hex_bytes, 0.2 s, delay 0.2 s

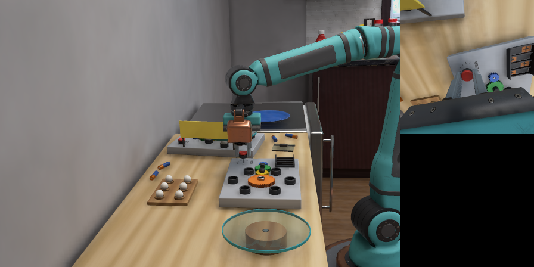R 105 468 1382, 0 100 0, 99 0 -17, 24. Camera 1392, -2 28 96, 100 6 0

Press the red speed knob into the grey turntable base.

7FC802834800800800FFF
